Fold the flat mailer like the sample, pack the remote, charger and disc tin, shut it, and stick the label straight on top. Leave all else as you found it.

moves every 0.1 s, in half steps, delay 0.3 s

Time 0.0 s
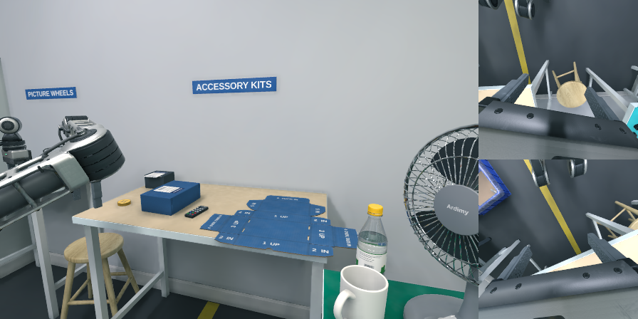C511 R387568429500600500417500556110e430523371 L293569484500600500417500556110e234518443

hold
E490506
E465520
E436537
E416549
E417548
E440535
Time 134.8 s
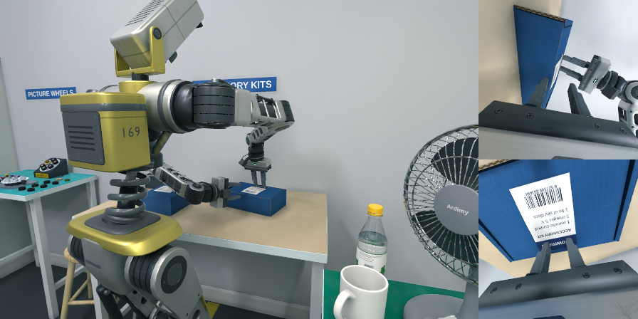C511 R521588531512598517417500555031e529508456 L496586506571517568509401514040e401550507

R476510460
R468510447497498499500e524482482
R463510440e522480483
R458510437e523486480
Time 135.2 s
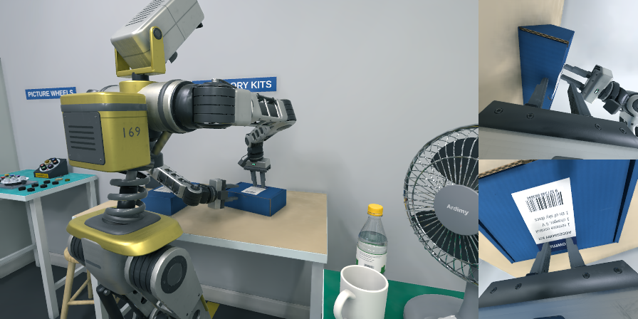C511 R519588528512598518417500556031e532507454 L495587510571517568509401515040e400549508

R459510438e520490482
R464510445e515490486
R472510458e507494493
R481508472e502498499
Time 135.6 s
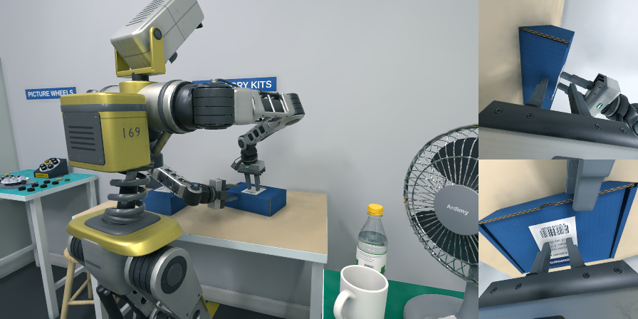C511 R512588517513597519417500555031e537503450 L495588510571517568509402515040e400550508

L503500501500500500500
hold
hold
R503486483497496502504 L486486493500500500506
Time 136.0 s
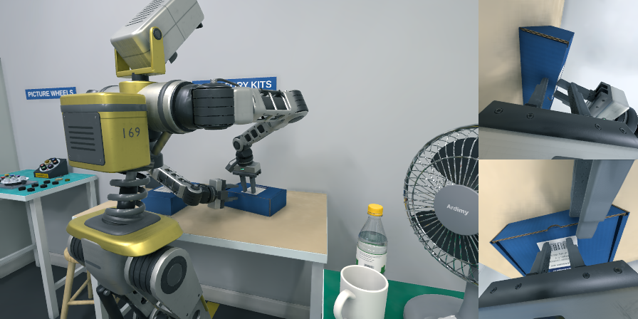C511 R508588512513597518417500555031e538502449 L495588511571517568510402515040e400549508

R512466471498492501511 L470468487500500500515
R529446464500492500500 L452452489e463478520
R542446455500490500507 L447444496502500499505e454470525
R554450450498488501500 L452448503e456470524
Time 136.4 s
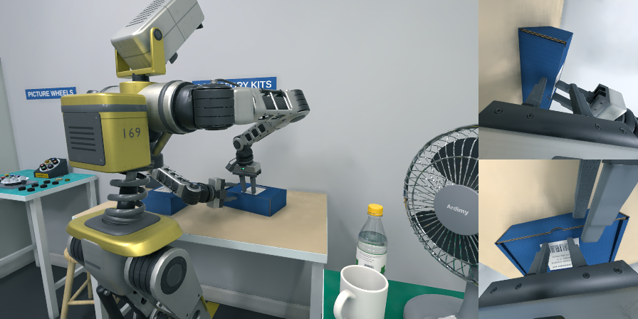C511 R509585509511598518415500553042e540499446 L492585509571517568510402515055e397549509

R559458447498488501507 L463458505500500500500
R560462446500490500500 L479476504
R559466447500490500504
R552472456499490498500e524480434
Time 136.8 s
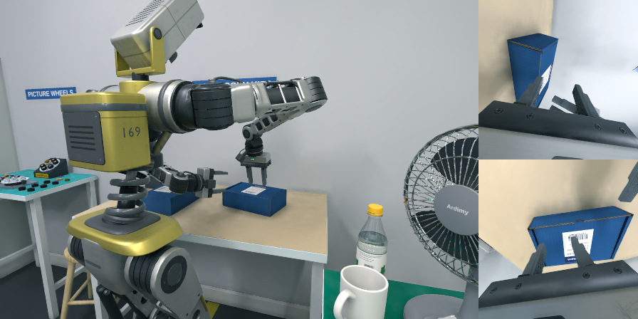C511 R520575499510598518411500546056e550492433 L482574509571517568510402514060e388543514

R543478467497492499500
R523488480
R507496493500500500500
hold
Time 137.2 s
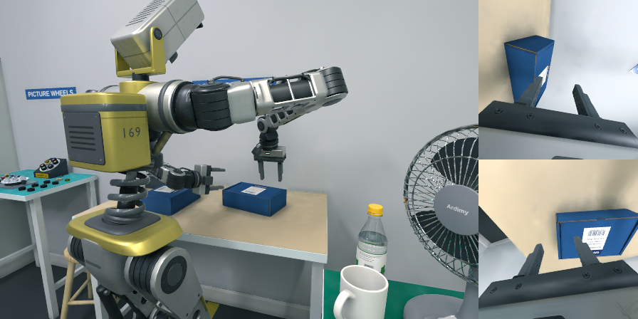C511 R530568489508598519408500540060e555489418 L481573509571517568510402515060e387542514

hold
hold
hold
hold
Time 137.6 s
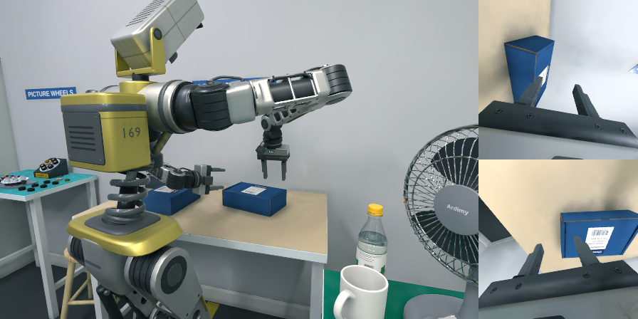C511 R531568488508598519408500539060e556489417 L481573509571517568510402514060e387542514

hold
hold
hold
hold
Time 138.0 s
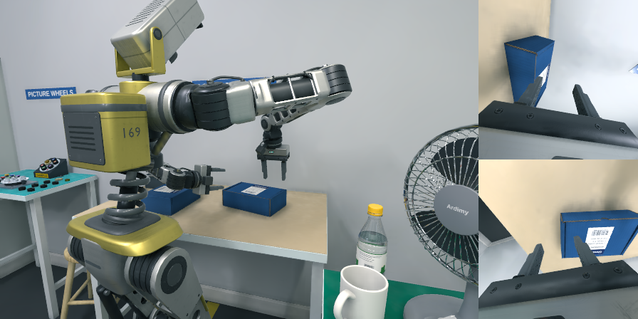C511 R531568488508598519408500540060e556489417 L481573509571517568510402515060e387542514

hold
hold
hold
hold
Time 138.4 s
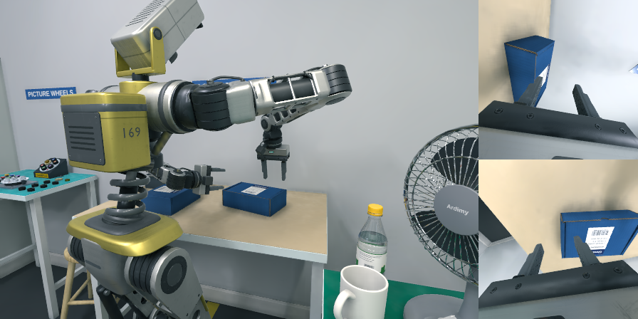C511 R531568488508598519408500540060e556489417 L481573509571517568510402515060e388542514

done
